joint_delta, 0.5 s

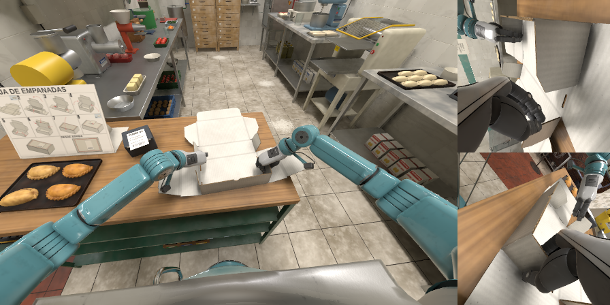R joints 42 41 -47 90 76 -67 -63, 475 -196 20, 18 -8 -98, 1 100 -8, 0, tips 16 40 123, 21 52 125, 7 51 125. L joints 35 31 -51 106 26 -48 -41, 529 93 62, 71 15 -69, -15 99 6, 0, tips 10 -41 122, 23 -45 120, 7 -59 126. Torso joints 386. Base. Camera 120 -7 558, 65 -6 -76, -9 -100 0

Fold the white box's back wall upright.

R497499498495498503498500t505530484i498486494m498486492 L577479496428613468464525t505515502i499478505m498491500 B500500500
